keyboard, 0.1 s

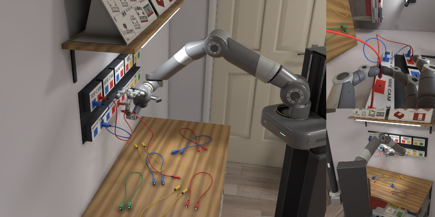R -154 752 1565, -42 21 -88, -8 -98 -19, 2, tips 0 -15 158, 30 94 176, 0 11 161, -30 81 178. Base. Camera 1852, 0 42 91, 100 -1 0

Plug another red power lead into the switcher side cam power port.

> a7 w2 x2
